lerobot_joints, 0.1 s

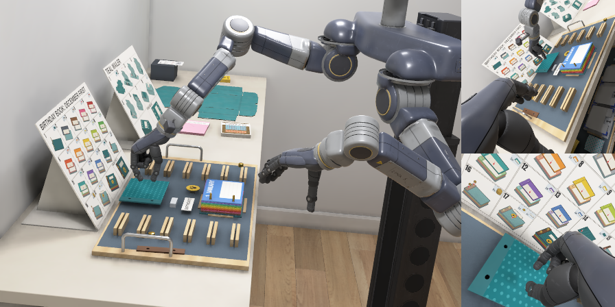R joints 12 97 -123 65 76 -55 84, 636 -96 73, -8 3 -100, 94 -32 -8, 10, tips 15 29 125, 16 64 125, 6 44 74, -10 40 66, -21 39 59. L joints 95 59 -62 104 107 -90 -50, 374 328 206, 14 -22 -97, -54 80 -26, 96, tips 15 12 123, 21 -106 124, 4 -106 125, -13 -107 122, -28 -104 102. Torso joints 559. Base. Camera 835 1600 763, -23 -91 -34, -97 22 7
{"right_j1.pos": 11.5, "right_j2.pos": 97.5, "right_j3.pos": -123.5, "right_j4.pos": 65.4, "right_j5.pos": 76.3, "right_j6.pos": -54.7, "right_j7.pos": 84.5, "right_grip.pos": 10, "right_thumb_x.pos": 15.1, "right_thumb_y.pos": 29.3, "right_thumb_z.pos": 124.6, "right_index_x.pos": 15.6, "right_index_y.pos": 64.5, "right_index_z.pos": 125.3, "right_middle_x.pos": 6.2, "right_middle_y.pos": 43.6, "right_middle_z.pos": 74.2, "right_ring_x.pos": -9.8, "right_ring_y.pos": 39.9, "right_ring_z.pos": 65.6, "right_little_x.pos": -21.4, "right_little_y.pos": 39.0, "right_little_z.pos": 59.3, "left_j1.pos": 95.0, "left_j2.pos": 59.0, "left_j3.pos": -62.4, "left_j4.pos": 104.1, "left_j5.pos": 106.5, "left_j6.pos": -90.3, "left_j7.pos": -49.9, "left_grip.pos": 100, "left_thumb_x.pos": 15.0, "left_thumb_y.pos": 12.0, "left_thumb_z.pos": 123.1, "left_index_x.pos": 21.1, "left_index_y.pos": -105.7, "left_index_z.pos": 124.2, "left_middle_x.pos": 4.0, "left_middle_y.pos": -106.2, "left_middle_z.pos": 125.3, "left_ring_x.pos": -12.5, "left_ring_y.pos": -106.9, "left_ring_z.pos": 121.5, "left_little_x.pos": -28.1, "left_little_y.pos": -104.4, "left_little_z.pos": 102.2, "t1.pos": 559.0, "forward.pos": 0.0, "left.pos": 0.0, "turn_left.pos": 0.0}

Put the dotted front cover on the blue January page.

{"right_j1.pos": 11.8, "right_j2.pos": 96.4, "right_j3.pos": -124.1, "right_j4.pos": 67.6, "right_j5.pos": 68.0, "right_j6.pos": -53.2, "right_j7.pos": 88.9, "right_grip.pos": 10, "right_thumb_x.pos": 15.2, "right_thumb_y.pos": 29.4, "right_thumb_z.pos": 124.6, "right_index_x.pos": 15.4, "right_index_y.pos": 64.9, "right_index_z.pos": 125.2, "right_middle_x.pos": 5.8, "right_middle_y.pos": 43.9, "right_middle_z.pos": 73.5, "right_ring_x.pos": -9.9, "right_ring_y.pos": 39.9, "right_ring_z.pos": 65.7, "right_little_x.pos": -20.7, "right_little_y.pos": 39.1, "right_little_z.pos": 58.9, "left_j1.pos": 95.0, "left_j2.pos": 58.9, "left_j3.pos": -62.6, "left_j4.pos": 104.1, "left_j5.pos": 106.4, "left_j6.pos": -90.3, "left_j7.pos": -50.0, "left_grip.pos": 100, "left_thumb_x.pos": 15.0, "left_thumb_y.pos": 11.9, "left_thumb_z.pos": 123.1, "left_index_x.pos": 21.1, "left_index_y.pos": -105.6, "left_index_z.pos": 124.2, "left_middle_x.pos": 4.0, "left_middle_y.pos": -106.2, "left_middle_z.pos": 125.3, "left_ring_x.pos": -12.6, "left_ring_y.pos": -106.9, "left_ring_z.pos": 121.5, "left_little_x.pos": -28.1, "left_little_y.pos": -104.4, "left_little_z.pos": 102.2, "t1.pos": 559.7, "forward.pos": -0.1, "left.pos": 0.2, "turn_left.pos": 0.0}
